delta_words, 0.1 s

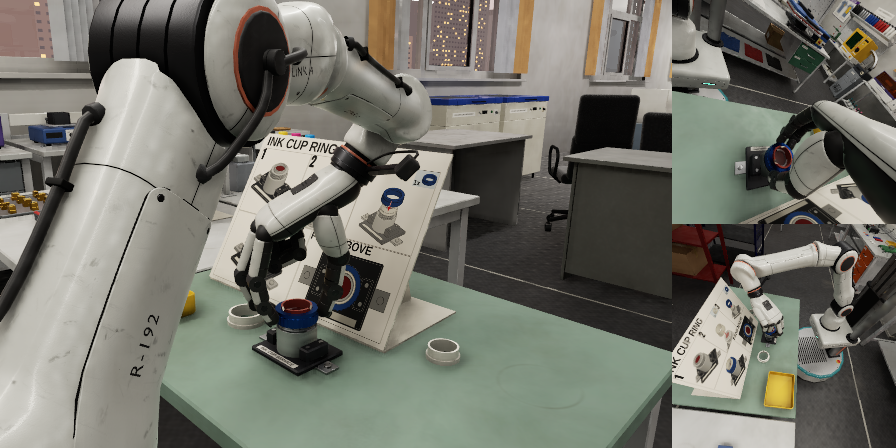R -51 300 688, 0 100 1, -98 0 -19, 51, tips 21 29 176, 34 101 178, 9 102 178, -14 61 80, -32 59 73. Camera 371, 0 26 97, 100 -1 0

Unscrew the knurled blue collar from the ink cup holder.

R right 1 down 1 near 1 tipnear 1 close 15t500505500i500497500m500497500r500500500l500500500
